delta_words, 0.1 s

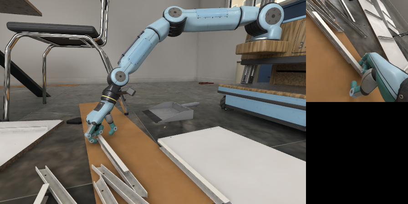R -184 254 545, 7 99 8, -63 11 -77, 34, tips 15 13 110, 15 80 111, 6 43 74, -10 40 66, -22 39 60. Camera 262, 0 21 98, 100 0 0

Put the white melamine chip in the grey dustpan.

R left 8 away 4 open 1t500500500i500499500m500500500r500501499l500499499
